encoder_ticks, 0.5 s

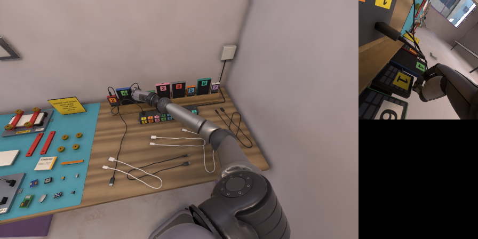R joints 38 39 141 75 -71 -4 -128, 709 -204 980, 94 -25 -24, 31 91 27, 0, tips 19 48 80, 16 41 92, 5 38 53, -8 36 47. Torso joints 818. Base. Head -35 52. Camera 113 -43 1483, 50 -36 -79, -58 -81 0
2485,2492,3653,2896,1243,2007,594,0,19,48,80,16,41,92,5,38,53,-8,36,47,818,0,0,2048,1644,2641

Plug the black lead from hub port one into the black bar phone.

2667,2613,3333,2958,1415,2137,635,7,15,24,91,16,54,92,6,37,61,-8,34,53,818,0,0,2047,1645,2640
